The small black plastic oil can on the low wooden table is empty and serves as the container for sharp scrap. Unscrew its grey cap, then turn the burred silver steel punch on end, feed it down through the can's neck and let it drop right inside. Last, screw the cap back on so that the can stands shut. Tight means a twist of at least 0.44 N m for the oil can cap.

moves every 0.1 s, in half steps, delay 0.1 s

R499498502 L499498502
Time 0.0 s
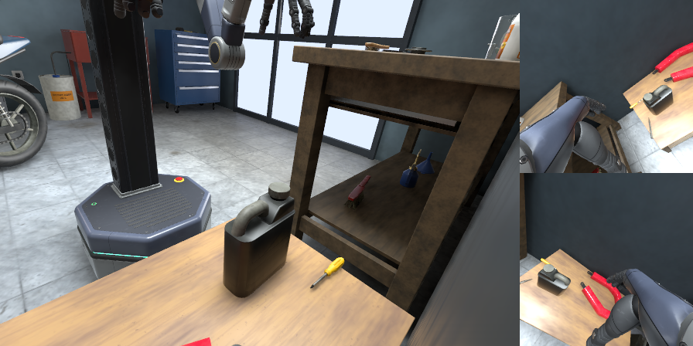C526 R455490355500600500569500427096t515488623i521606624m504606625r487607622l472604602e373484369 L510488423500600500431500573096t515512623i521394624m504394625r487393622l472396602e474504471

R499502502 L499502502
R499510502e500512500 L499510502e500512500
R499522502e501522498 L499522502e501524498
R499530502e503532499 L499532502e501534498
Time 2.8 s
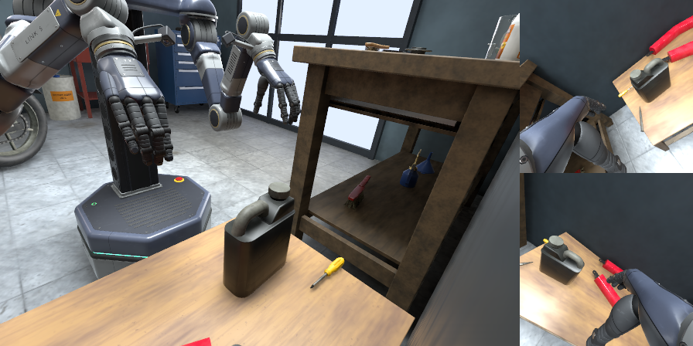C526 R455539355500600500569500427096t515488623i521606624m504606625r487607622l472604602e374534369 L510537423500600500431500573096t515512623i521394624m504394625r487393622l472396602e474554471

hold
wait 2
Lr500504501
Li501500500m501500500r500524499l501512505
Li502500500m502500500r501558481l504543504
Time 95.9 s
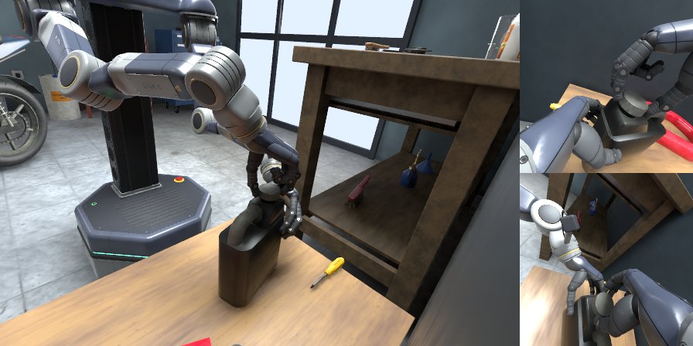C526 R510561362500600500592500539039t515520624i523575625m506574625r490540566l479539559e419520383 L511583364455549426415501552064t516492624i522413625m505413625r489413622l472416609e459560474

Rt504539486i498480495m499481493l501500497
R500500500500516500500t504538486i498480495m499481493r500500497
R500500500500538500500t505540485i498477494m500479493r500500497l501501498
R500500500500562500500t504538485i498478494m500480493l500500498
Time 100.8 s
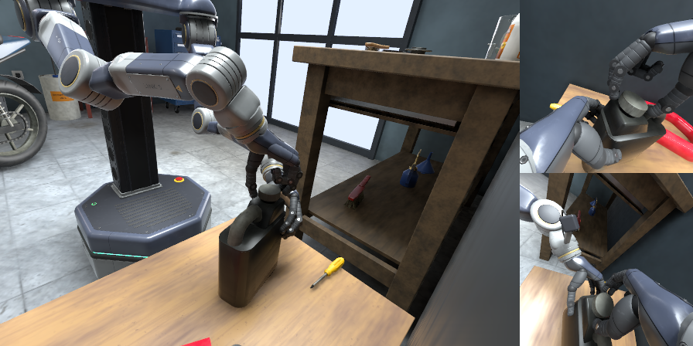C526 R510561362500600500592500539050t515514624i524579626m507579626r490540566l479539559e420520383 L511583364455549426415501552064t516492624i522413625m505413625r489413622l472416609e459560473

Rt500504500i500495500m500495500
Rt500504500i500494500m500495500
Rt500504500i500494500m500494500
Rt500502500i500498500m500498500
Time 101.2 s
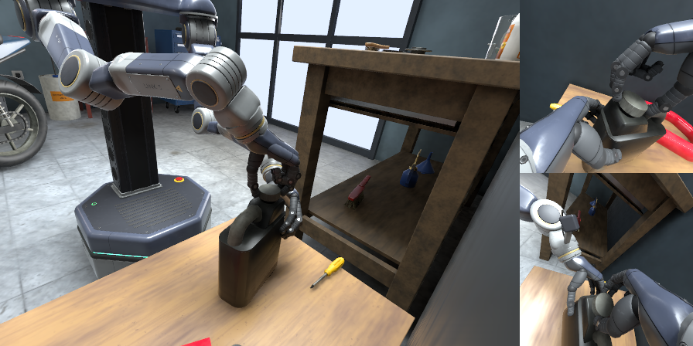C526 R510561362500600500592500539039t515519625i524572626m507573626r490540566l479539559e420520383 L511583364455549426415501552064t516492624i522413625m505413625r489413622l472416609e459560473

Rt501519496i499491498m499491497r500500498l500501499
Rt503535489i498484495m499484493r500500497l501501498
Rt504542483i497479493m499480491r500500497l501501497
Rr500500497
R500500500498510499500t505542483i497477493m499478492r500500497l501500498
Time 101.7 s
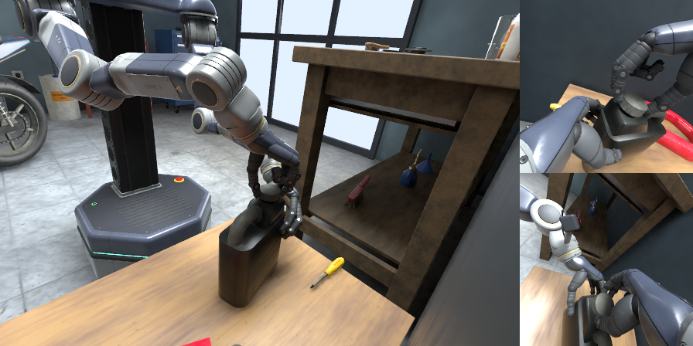C526 R510562362500600500592500539035t515522624i524571625m506572625r490540563l479540557e420520383 L511583364455549426415501552064t516492624i522413625m505413625r489413622l472416609e459560473

R500502500498526499500r500500497l500500498
R500504500500538500500r500500497l500500498
R500504500500542500500e476530496
R498506499500544500500r500501497l500501498
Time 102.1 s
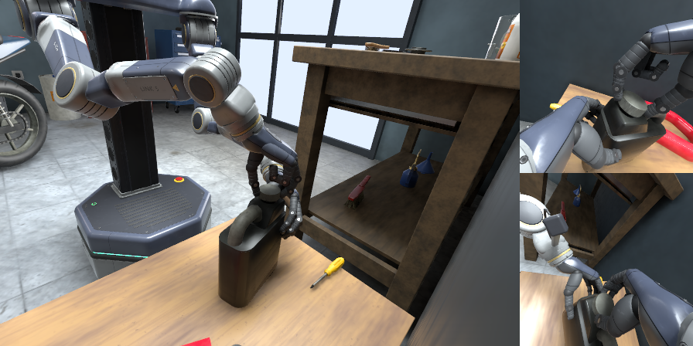C526 R510562362500600500598500519034t515521624i524571625m505571625r490540560l479540554e416526383 L511583364455549426415501552064t516492624i522413625m505413625r489413622l472416609e459560473

R498506499500546500500
R498508499500546500500
R498508499500546500500r500501499l500501499
R499508497502546501500
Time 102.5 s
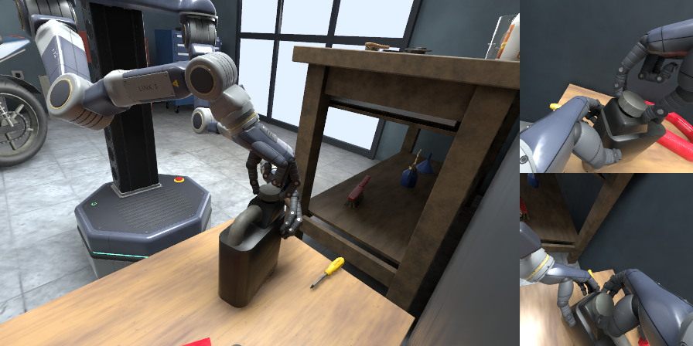C526 R510562363501600500598499481034t513522624i525571625m505571625r490541557l478541552e411532384 L511583364455549426415501552064t516492624i522413625m505413625r489413622l472416609e459560473

R499508497501546503500
R499508497499548502500m500478491r499501499l500500499
R497508497499548502500t512542483
R495508496499538502500
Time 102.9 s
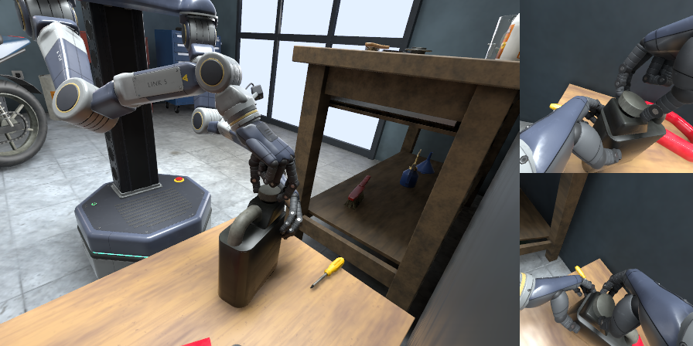C526 R510562363501600500586499449033t506522623i525569625m506572625r490542556l478542551e413534387 L511583364455549426415501552064t516492624i522413625m505413625r489413622l472416609e459560473

R496508494499526502500t517542482
R496508494501522503500
R498500499500496500500t519543482 L500500500500500500500
Rt520543482m499477490
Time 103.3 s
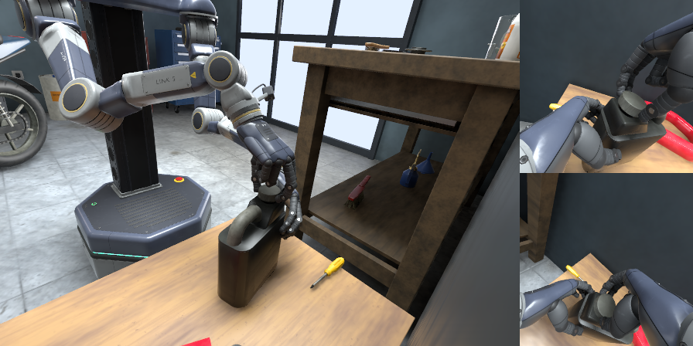C526 R510562363501600500582499442033t506522623i526568625m506572626r489542556l478541551e413534387 L511583364454549426415500553064t514492624i522413625m505412625r488412622l472416609e459560473

Lt499457489i498525497r501506501
Rt519543482i495479493
L499502502
R501500503500504500500 L499504502
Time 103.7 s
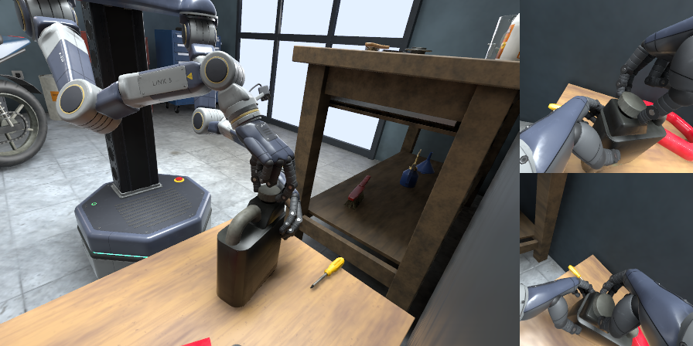C526 R510562363501600500583499444034t509521624i525569625m507572625r489542556l478541551e413534387 L511583364453549426415500553064t513491624i521413625m504412626r489412623l472416609e459560473

R501502503501510503500t519544481 L499508502t501456488m500512498r500505500
R501502503501516503500 L499512502
R501502503499518502500 L499514502
R500502504500520500500t521544480 L499516502
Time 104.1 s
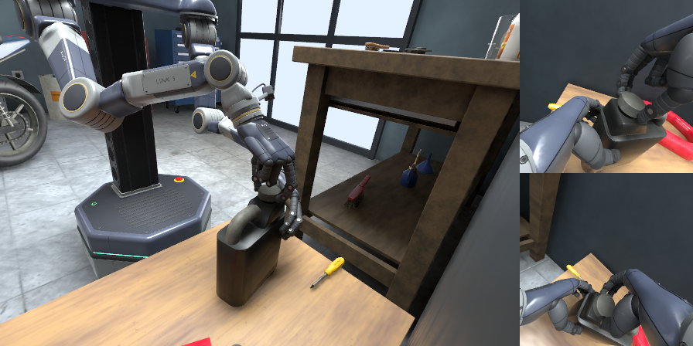C526 R510562363500600500579500439034t509521624i525569625m507572625r489542556l478541551e414533388 L511583364453549426416500554064t514491624i521413625m504412626r488411623l472416609e459560473

R502502505500522500500 L499518502
R502502505502522501500 Lt502456488i499526496
R501502503t513542481m498475490
Rt490529487i498481493m499476491 Lt504454489i498524497r499504499
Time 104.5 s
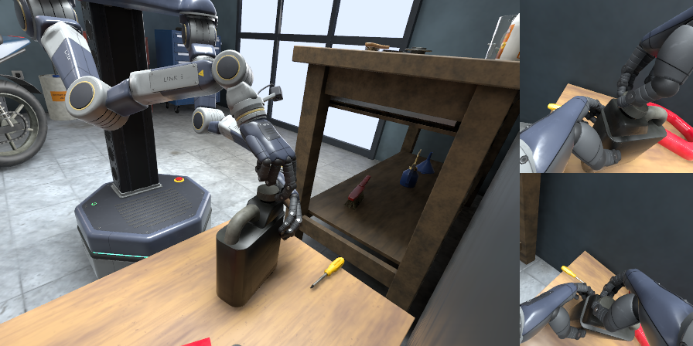C526 R511562363501600500570500429000t531557610i522558622m505563623r489542556l478541551e417532389 L510583364453548426416501554064t514494624i523416625m505414625r489413623l472416609e459560473

Rt490505501i499486495m500481493
Rt490504501i499486495r500501500 Lt504456490i498521498m499509499r499504499
Rt491506499i499485495m499481493 Lt503457491i498520498m499508499r500505500
Rt491508497i498483494m498481492 Li498519498
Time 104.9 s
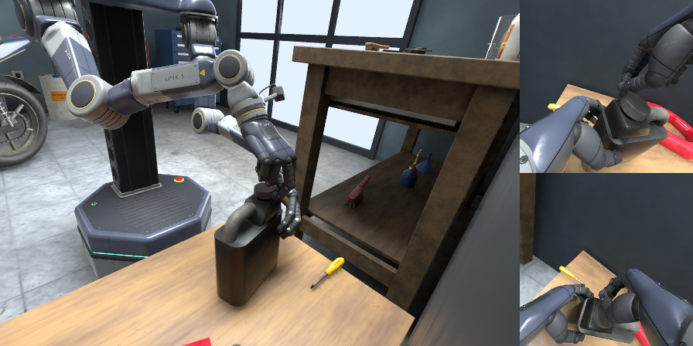C526 R511562363501600500570499429000t530558612i522557623m506560623r490543556l478541551e417532389 L510583364454548426416502554064t516495624i523416625m505415625r488414622l472416609e459560474

Rt491509496i498482493m499481491 Lr500505500
Rt491510495i499482492m500480490
Ri500481492m498481491r500500499 Lt503454490i497520497
Rt491503498i499486495m497484493r500501498l500501498 Lt503452488i497521497m499509499r500506500
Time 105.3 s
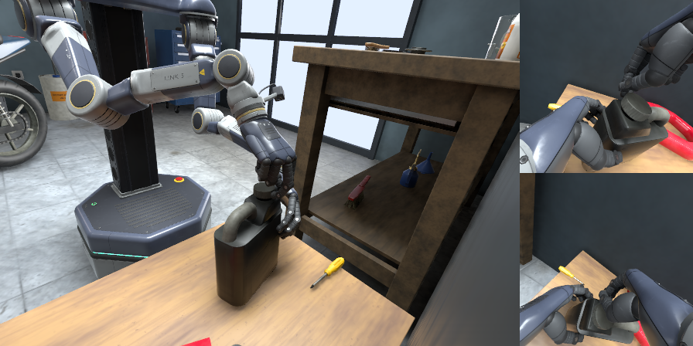C526 R511561362501600500570499428000t531558613i523556624m508558624r490543556l478541551e417532389 L510583365454548426416502553064t516495624i523417625m505415625r488414622l472416609e459560474

Rt486498502i496491498m498488496
Rt485492504i496496500m500491497r500501498l500501498
Rt487484506i500500501m501495498r500501498
Rt487480507i501502502m500496499r500501500l500500501
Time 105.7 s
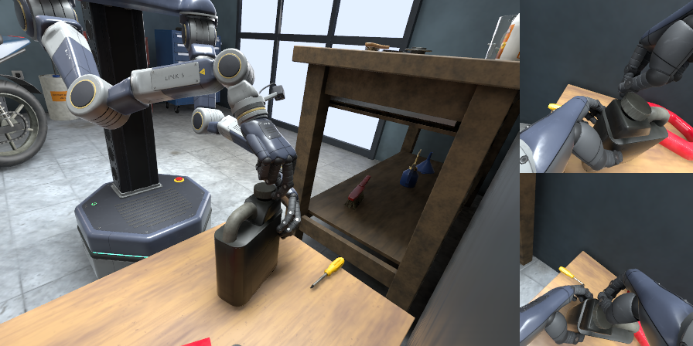C526 R512561363501600500570499429000t529553615i521556626m507560626r490544554l477543548e417532389 L510583364454548426416502553064t516495624i522416625m504415625r488414622l472416609e459560474

Rt492482507i501501501r500499501
R497504501t492482507i501502500m500499499r500499503 Lt502453489
R504496495t491475508i502511501m500509500r500499503l501498504
R506488492t490467507i501519501m500520500r500499507l502497508
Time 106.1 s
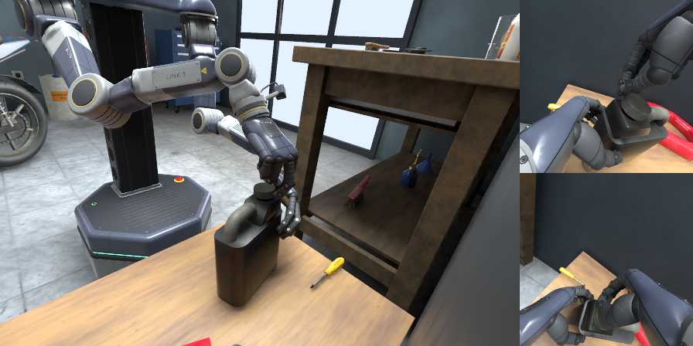C526 R512561363501600500570500429000t526548617i522559627m507560626r490543556l477542550e418531390 L510583364454548425415502553064t516495624i522416625m504415625r488414622l472416609e459560474

R502482490t490467505i500519499m500522500r500498506l501498506
R497482492499494502500t489467503i500515498
R494480500498482499500t490478500i501508498r500500502l500500502 Lt498456490i499524497
R491484505500472500500t497494501r500500502
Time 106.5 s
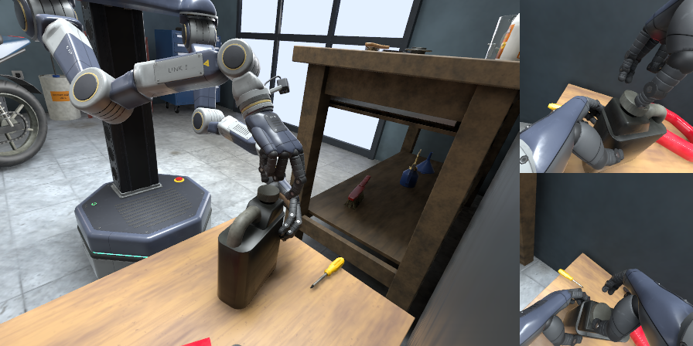C526 R513557362500600500572500431058t515509624i523581626m507583626r490541562l478540557e420528389 L511584364454549425415501553064t519493624i522415625m504414625r488414622l472416609e459560473

R488494503500466500500t501504500r500500502
R488498503500466500500r500500502l501500501 L499510502
R486500503500468500500t502504500r500500502 Lt497456490
R490500502500472500500r500499501l500500501
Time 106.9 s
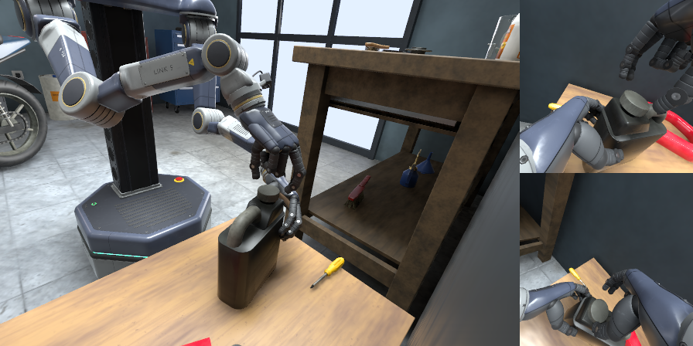C526 R510555363500600500589500454059t515509624i524583626m507584626r490541565l479540559e415531386 L511584364454549425415501553064t519493624i522415625m504414625r488414622l472416609e459560473

R496500500500480500500r500499501
R499500502501490498500
Lt496456490m501510499
hold
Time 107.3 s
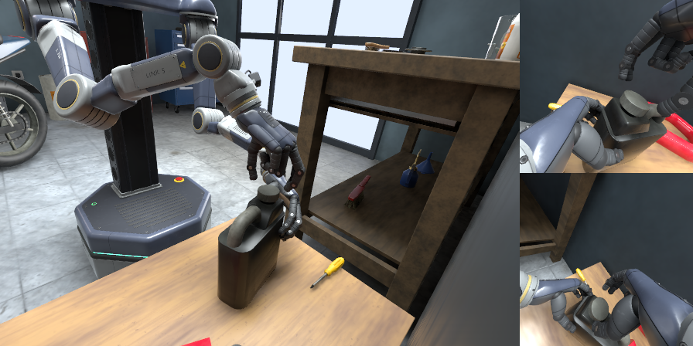C526 R510556363500600500593500463058t515510624i524583626m507584626r490540566l478540559e413532385 L511584364454549425415501553064t519493624i522415625m504414625r488414622l472416609e459560473

hold
R497518497t500505500i500495500m500495500 L498512504t495456490
R496536494 L498516504
R496530494t500505500i500495500m500494500 L498518504
R498514499t500504500i500495500m500494500 L498520504t494456489m500510498
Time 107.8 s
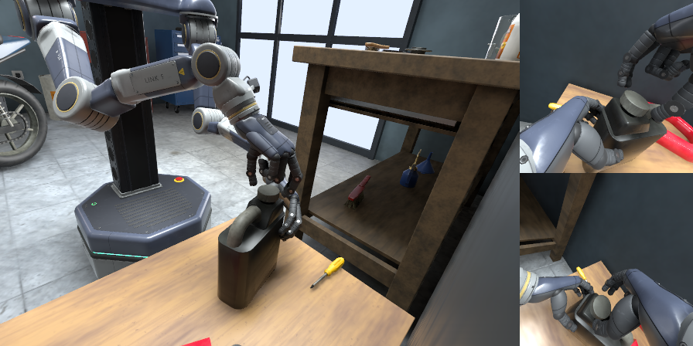C526 R509560362500600500593500463050t515514624i524579626m507579626r490540566l478540559e412534386 L511584364455548425415501552064t519493624i522415625m504414625r488414622l472416609e459560473

R500504500t500504500i500494500m500494500
Rt500504500i500494500m500494500
Rt500504500i500494499m500494499 Lt493455489
R500500500501500503500t500504500i500499499m500499499
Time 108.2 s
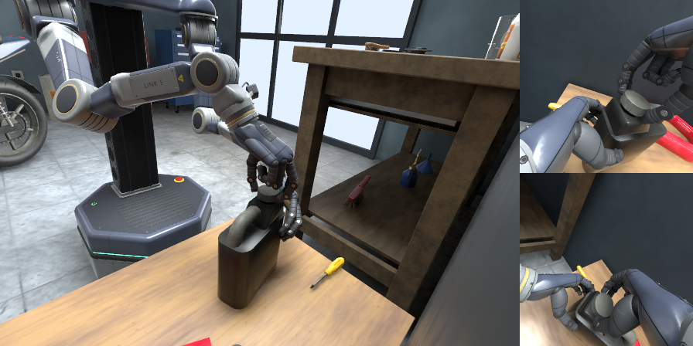C526 R509561362500600500593499462040t515518624i524573626m507573626r490540566l478540559e412534386 L511584364454548425415501552064t519493624i522415625m504414625r488414622l472416609e459560473

Rt500507499i499495499m499495498
R497500501500500500500t502523494i498487497m499487496r500500498l501500498
Rt504537487i497479495m499480493r500500497
Rt504540484i497477493m499478491r500500497l501500497 Lt492455489r501506499
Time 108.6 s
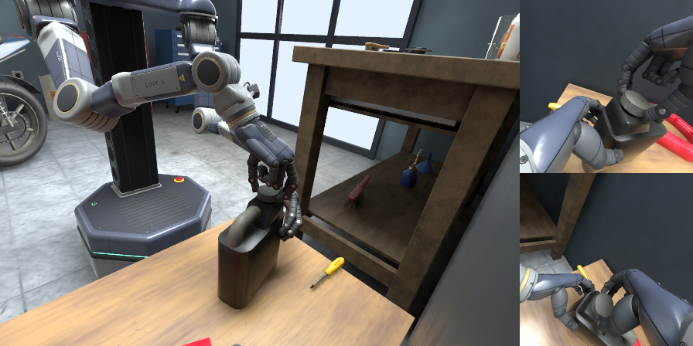C526 R509561362500600500593500463036t515521624i524572625m506572625r490540565l479540558e412534386 L511584364454548425415501552064t519493624i522415625m504414625r488414622l472416609e459560473

Rt504540484i497476493m499477491r500500497
Rr500500497l500500498
Rr500500497l500500498
Rr500500497l500501498 Lt491454489i499524497
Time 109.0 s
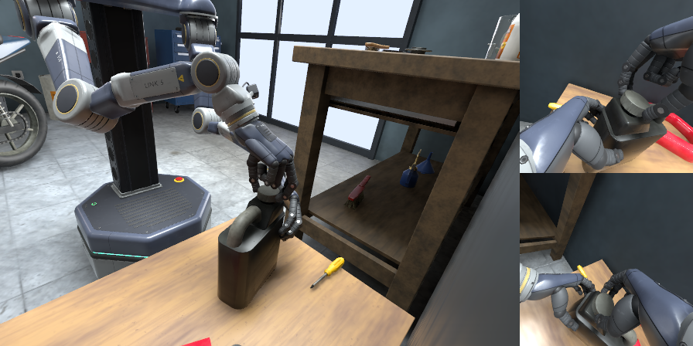C526 R509561362500600500593500463034t515522624i524571625m505572625r490540561l479540555e412534386 L511584364454548425415501552064t519493624i522415625m504414625r488414622l472416609e459560473

hold
Rr500501497l500501498
L498520504
Lt490453488m501510499
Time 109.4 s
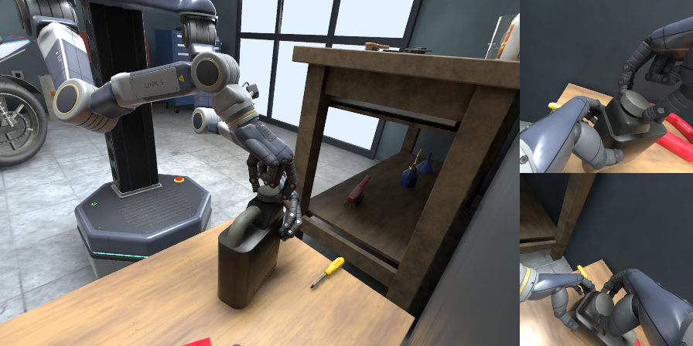C526 R509561362500600500593500463034t515522624i524571625m505572625r490541557l478541552e412534386 L511584364454548425415501552064t518493624i523415625m504414625r489414621l472416609e459560473

R500500500500504500500r499501499l500501498 Lt490453487i498525496
R501500498500514500500e501496498
R499500497500526500500 Lm500511498
R499502497499532502500r500502499
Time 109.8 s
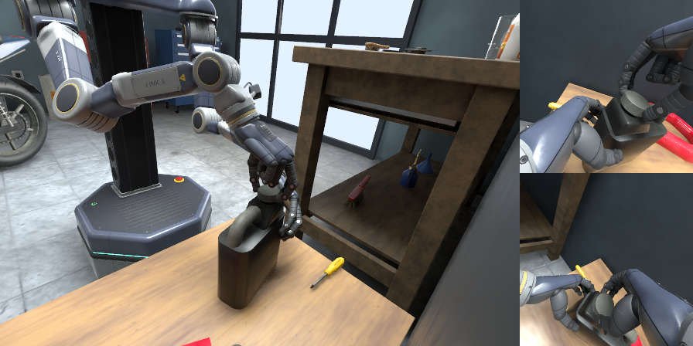C526 R510561362500600500589500454034t512522624i524571625m505572625r490542556l478542551e412534386 L511584364454548425415500552064t518493624i523415625m505414625r489414621l472416609e459560473

R497502497499532502500
R497502497499532502500t511541484m500477491
R495502496500530500500
R495502496500520500500t515541484 L500520506
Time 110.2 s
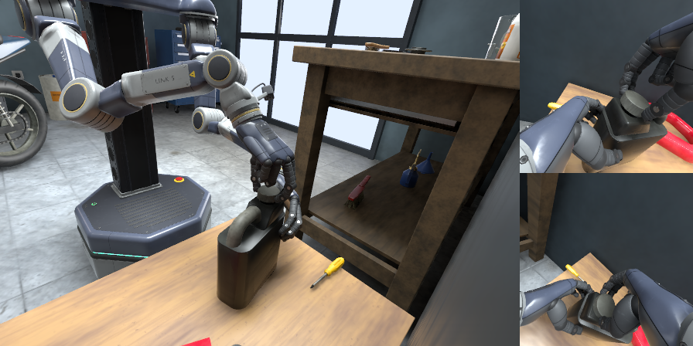C526 R510561362501600500577499436033t506522623i525569625m507573626r490543556l478542550e415534388 L511584363454548425415500553064t517493624i523415625m505414625r489414621l472416609e459559473

Rt517541484
hold
R495502496t519541483m498476490 Lt491454488i498524497
hold
R495502496501510503500t521542482
R495504496501516503500
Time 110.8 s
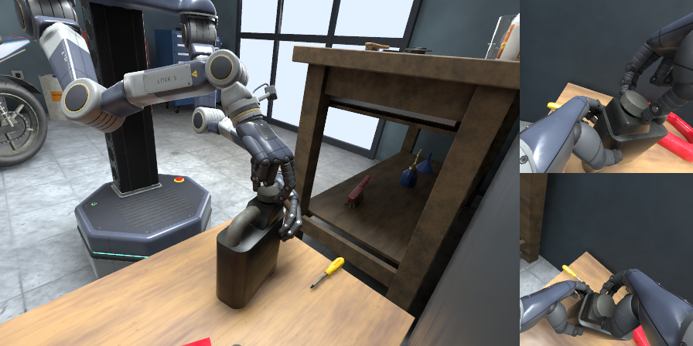C526 R510561362501600500575499434033t506522623i526569625m507573626r490543556l478542550e415533389 L511584363453548425415500553064t516493624i523415625m505414625r489414621l472416609e459559473

R495504496501518503500
R495504496499518502500t522542482i495478492
hold
R496504498501508503500t523543481
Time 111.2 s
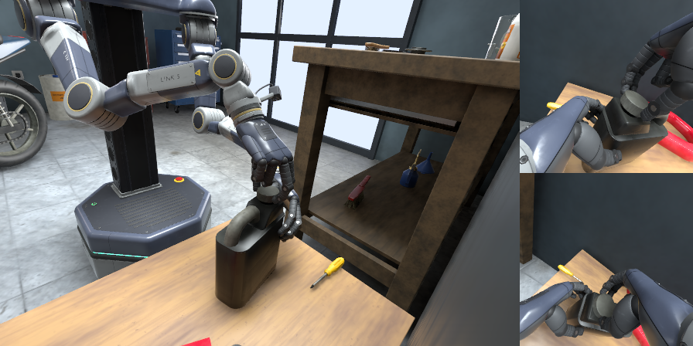C526 R510562362501600500569499427034t507522623i525569625m507572625r490543556l478542550e416533389 L511584363453548426415500553064t516493624i523415625m505414625r489413621l472416609e459559473

L501520507t493454488i498525496
hold
hold
R498504499500510500500
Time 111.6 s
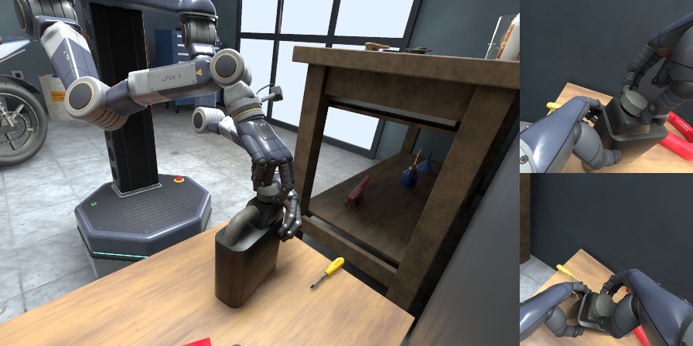C526 R509562362500600500568500427034t508521624i525569625m507572625r490543556l478542550e416533389 L511584363453548426416500554064t515493624i523415625m505414625r489413621l472416609e460559472

R498504499500516500500
R498504499501520503500 Lt495454488
R498504499501520503500
Rt514542481
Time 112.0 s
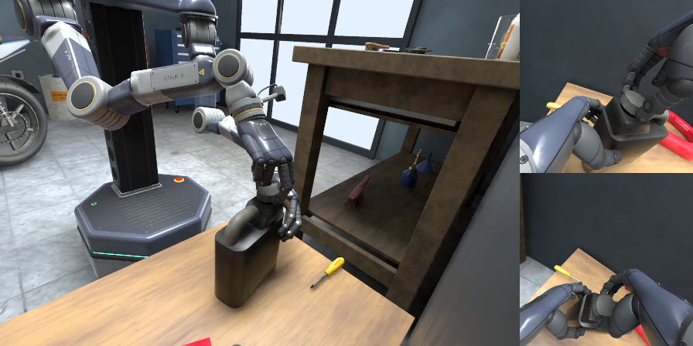C526 R510562362500600500562500422030t524524624i524567625m506572625r490543556l478542550e418532391 L510584363453548426416500554064t515493624i523415625m505414625r489413621l472416609e460559473

Rt498530487m499478491 Lt504453488i497523497m499510499r499506500
R493504501t489508499i499485495m500482494
Rt489503502
Rt490506499i499485495m499483493
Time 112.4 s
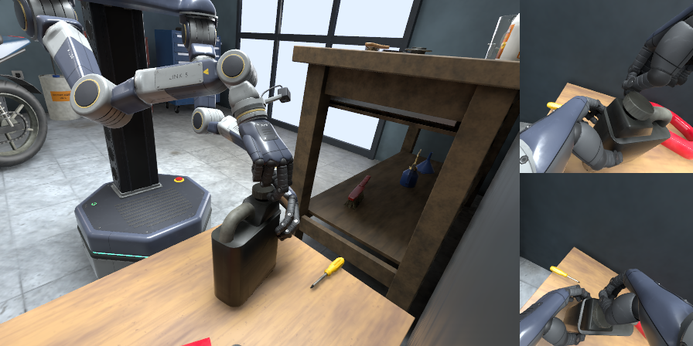C526 R510562361500600500559500419000t530557611i522556622m506560622r490543556l478542550e418532391 L510584364453548426416501554064t517495624i524417625m506415625r489414621l472416609e459560473

R497502503t493505499i498486495m498484493l500500501
R502494496t491491506i499498500m500496498r500498502l500500502
R506484492t488470510i501517502m501513501r500499503l501497504
R506476492500496500500t487459511i502525502m501525502r500499506l501498505
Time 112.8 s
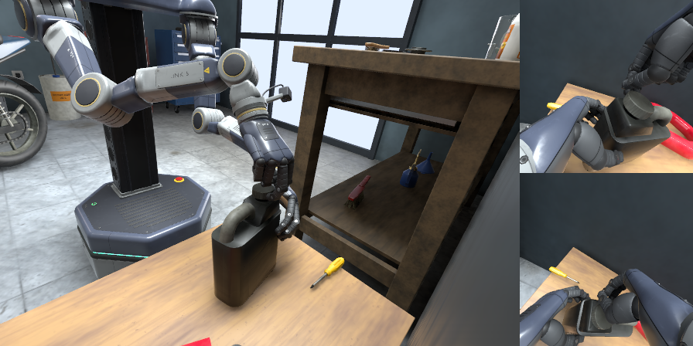C526 R511561360500600500559500419000t530555614i522556624m505559624r490542557l478542552e420529390 L510584364454548426416502554064t519495624i523416625m505415625r488414622l472416609e459560473

R502476496500490500500t488458509i501520502m501524502r500499505 Lt499453489r500506500
R497482501500480500500t491470502i500513500m501513501l500500502 Lt497455489
R495488507500470500500t495489500r500500502l500500502
R492496508500466500500t498498500r500500502 Lt497456490
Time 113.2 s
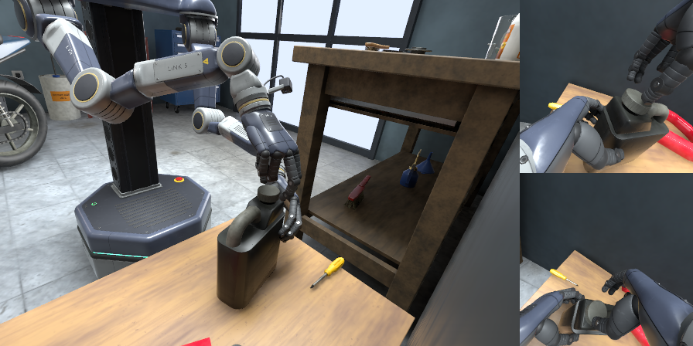C526 R511556359500600500565500424055t517512624i524580626m506583625r490541562l478540556e419529389 L511585364454548425415501553064t520493624i522415625m505414625r488414622l472416609e459560473

R493498506500464500500r500500502l500500502
R492498508500464500500t501502500r500500502
R491500507501466498500l501500501e480506485 Lt496456490
R495502502501472498500r500499501l501500501
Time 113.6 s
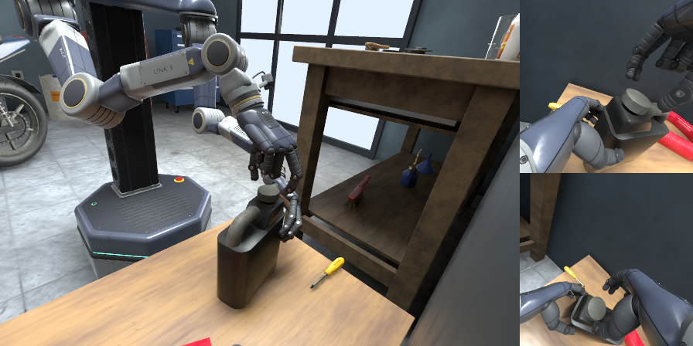C526 R509556361500600500585500448058t515510624i524583625m506584626r490541565l478540559e414531386 L511585364454548425415501553064t520493624i522415625m505414625r488414622l472416609e459560473

R500500500500478500500r500499501
R500500500500484500500 Lt495456490
R500498500500490500500
R499500502
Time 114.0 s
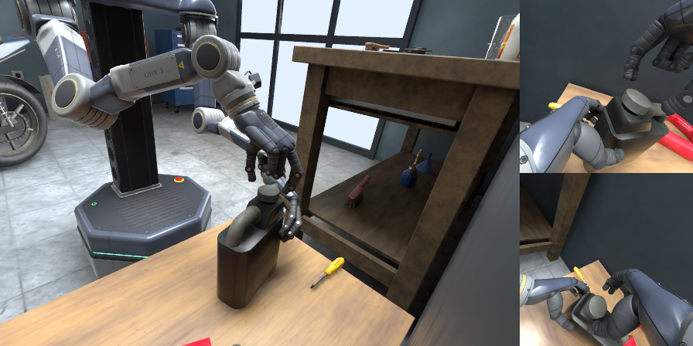C526 R509556361500600500592500461058t515510624i524583625m506584626r490540566l479539559e413531385 L511585364454548425415501553064t520493624i522415625m505414625r488414622l472416609e459560473

hold
hold
Lt494456490
R498506499t500505500i500495500m500495500
R499524497 L498516504
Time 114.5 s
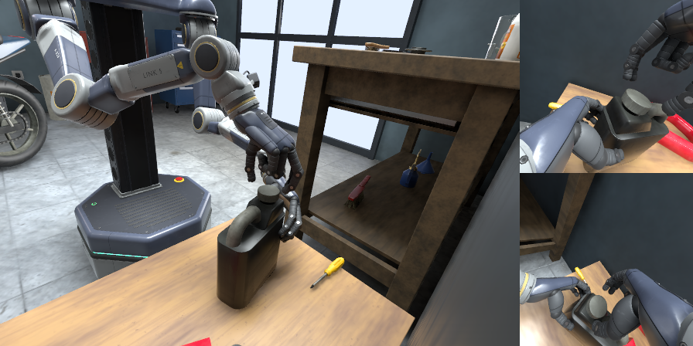C526 R509556361500600500593500462057t515511624i524583625m506583626r490540566l479539559e413531385 L511585364454548425415501553064t519493624i522415625m505414625r488414622l472416609e459560473

R498534495t500505500i500495500m500495500
R499526497t500504500i500495500m500494500 L498518504
R499512497t500504500i500495500m500494500 L498520504t493456490i499523497
Rt500504500i500495500m500494500
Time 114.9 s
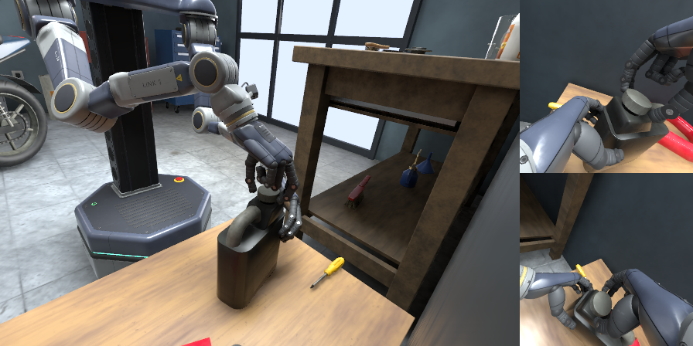C526 R509562360500600500593500462042t515517624i524575625m506575626r490540566l479539559e412533386 L511585364454548425415501553064t520493624i523415625m505414625r488414622l472416609e459559473

Rt500504500i500501500m500494500
Rt500504500i500501500m500494500
Rt500502500i500497500m500498500 Lt492455489
Rt501519496i499489498m500491496r500500498l500500499
Rt503534489i498481496m499483493r500500497l500500497
Rt504542483i498478494m499479491r500500497
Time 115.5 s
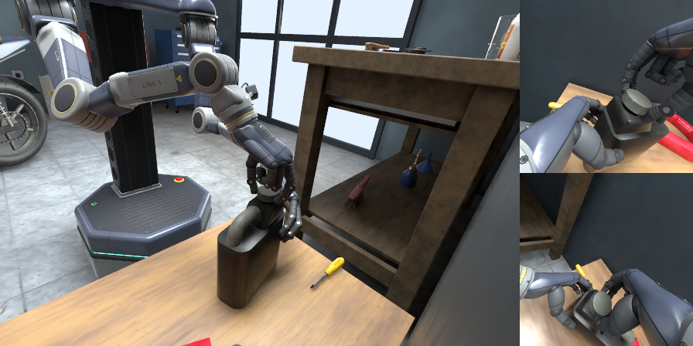C526 R509562360500600500593500462036t515521624i524574625m506570625r490540565l479540559e412533386 L511585364454548425415501552064t519493624i523415625m505414625r488414622l472416609e459559473

Rr500500497l501501497
Rt504542483i497476493m500478491r500500497
Rt505541483r500500497l501501498 Lt491455489
R501500503t505537486i497478494m499481492r500500497l500500498
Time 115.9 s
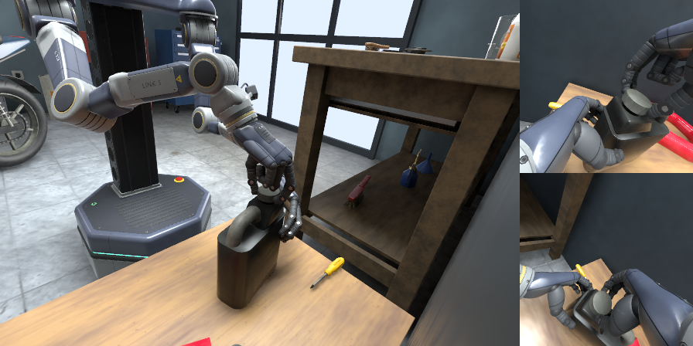C526 R509562360500600500593500462033t513523624i524573625m507569625r490540561l479540555e412533386 L511585364454548425415501552064t519493624i523415625m505414625r488414622l472416609e459559473

Rt506532488i498481495m498483493l500500498
Rt507537486i497479494m499481492r500501497l500500498
Rt507541483i497477493m499479491l500501498
Rt508541483i497476493
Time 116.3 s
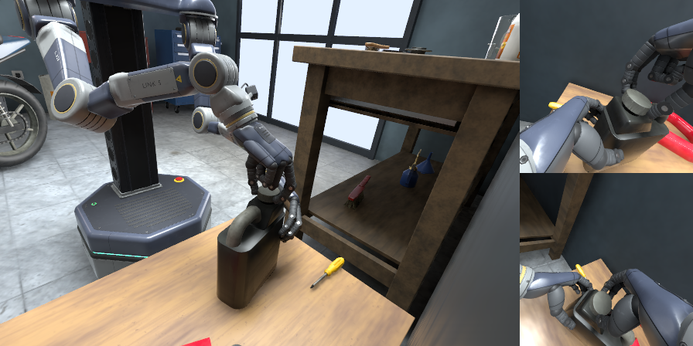C526 R509562360500600500593500462033t513523624i524573625m506569625r490541558l479541552e412533386 L511585364454548425415501552064t519493624i523415625m505414625r488414622l472416609e459559473

Rr499501499l500501499 Lt490455489m501510498
R500500500500504500500
R500500500500518500500r500501499
R499500502500532500500
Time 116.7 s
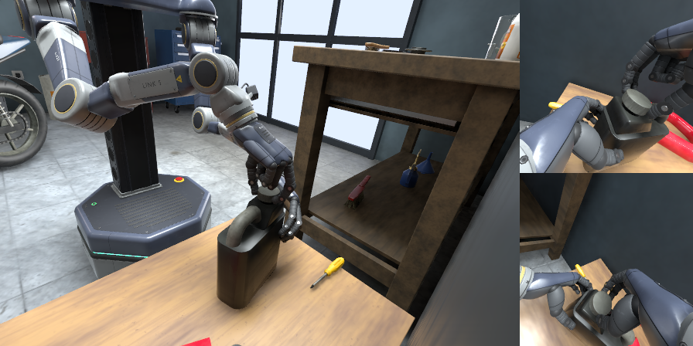C526 R509562360500600500590500457032t512523624i524573625m504567625r490542556l478542551e412534386 L511585364454548425415501552064t519493624i523415625m505414625r488414622l472416609e459559473

R499502502500534500500
R499502502502534501500t512541483r500501499
R499502502502532501500
R499502502499526502500
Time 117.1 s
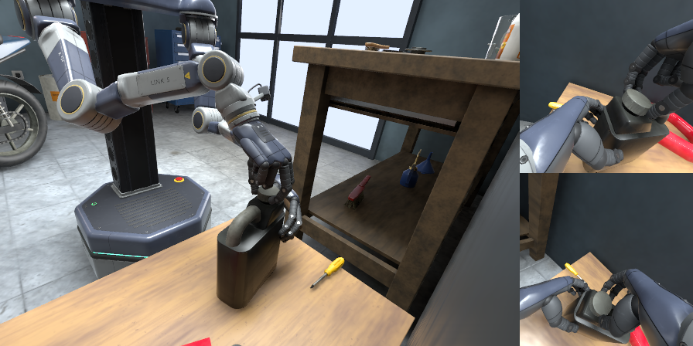C526 R509562360500600500577500437030t507524623i525572625m504567625r490543556l478542551e414534388 L511585364454548425415500553064t518493624i523415625m505414625r488414622l472416609e459559473

R499500502499516502500t517540483i496476493
hold
Rt519540482i495476492m501482492
hold
R501502503500504500500
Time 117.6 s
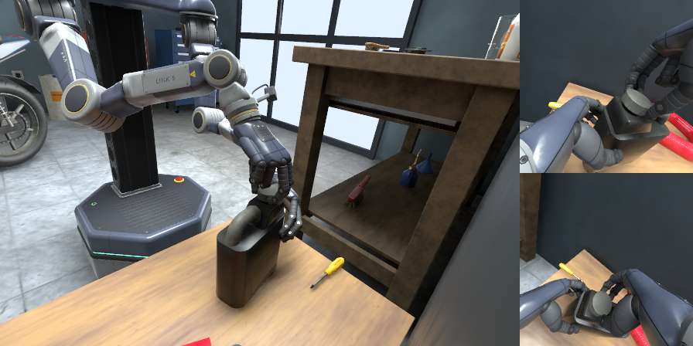C526 R508562360500600500574500432030t509524623i525572625m505567625r490543556l478542551e415534389 L511585364454548425415500553064t518493624i523415626m505414625r488414622l472416609e459559473

R503502503500508500500
R503500503502514501500t519541482
R503502503502516501500
R505502504500516500500
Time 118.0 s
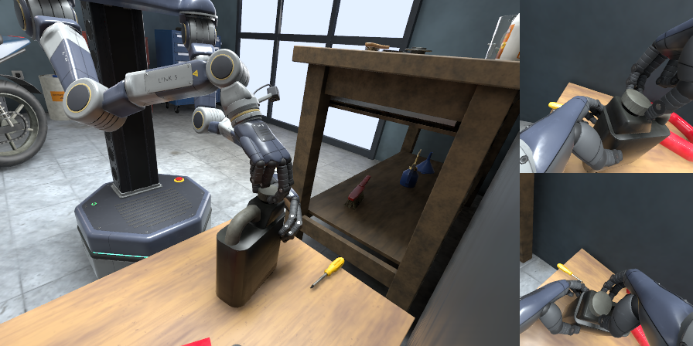C526 R509562361500600500570500428030t509524624i525572625m505567625r490543556l478542551e415534389 L511585364454548426415500553064t516493624i523415626m506414625r488413622l472416609e459559473

R504502506500514500500 Lt503454489i497523497m499510499r500505500
R506502507500512500500i497474491m500494498
hold
hold
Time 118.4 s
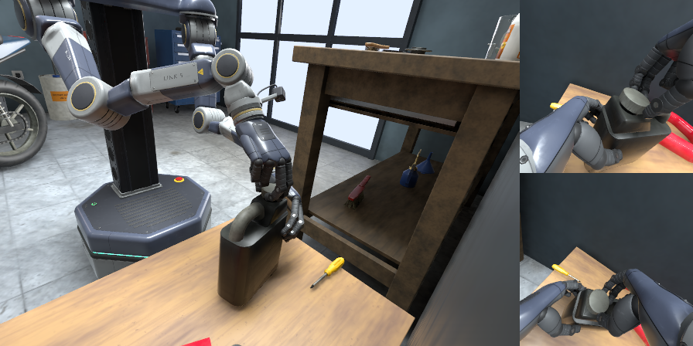C526 R509562361500600500563500423025t513526623i524572625m505560622r490543556l478542551e417533390 L512584364455548425415501552064t517492624i522414625m505413625r488413622l472416609e460559473

Lt501454488i498525496m500511498
hold
Rt511527490i498482495m500495498
R506500507t500503499i500496499m500503501 Lt498456489i498527497
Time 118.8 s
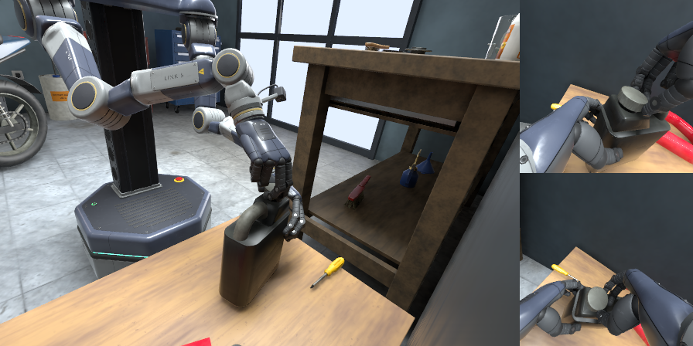C526 R509562361500600500563500422014t516533622i522572625m505554620r490543556l478542551e417533390 L513584365455548424414502552064t519491624i522412625m505412625r488412622l472416609e460559473

R510498508t497491501i501501500m500507502 Lt500456489i498526498r500505499
Rt498491501i501502500m500507502
R504492506t501492501i501504500m500506501
R503472503t502492500i501505500m500509501r500500501l500500501
